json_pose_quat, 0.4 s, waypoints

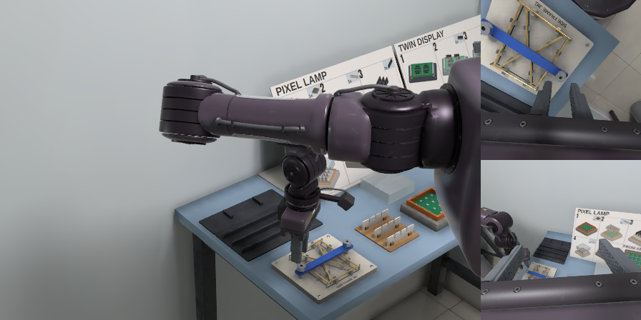R 430 -11 462, 49 79 -37, 85 -53 -2, 110. L 356 305 76, 2 0 -100, -91 42 -2, 26. Base. Camera -803 468 991, 86 -3 -51, -4 -100 0
{"right": {"position": [0.430, -0.011, 0.462], "rotation": [0.278, -0.726, -0.397, -0.488], "gripper": 0.110}, "left": {"position": [0.356, 0.305, 0.076], "rotation": [0.010, -0.537, 0.843, -0.006], "gripper": 0.026}, "base": [0.000, 0.000, 0.000]}

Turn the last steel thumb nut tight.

{"right": {"position": [0.428, -0.010, 0.463]}, "left": {"position": [0.360, 0.364, 0.111], "rotation": [0.107, -0.676, 0.728, -0.045], "gripper": 0.066}}
